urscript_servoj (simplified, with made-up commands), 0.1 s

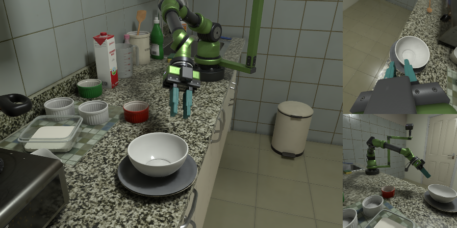R joints -2 61 57 70 -80 32 0, 577 389 135, 54 52 -66, 82 -50 28, 26. Camera 1073 879 476, -62 -65 -45, -73 69 0
servoj([-0.0389, 1.0675, 0.9868, 1.2239, -1.4033, 0.5515, -0.0052])
rq_move(186)

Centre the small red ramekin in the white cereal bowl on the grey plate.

servoj([0.0678, 0.9011, 0.8768, 1.4987, -1.5441, 0.3729, 0.4604])
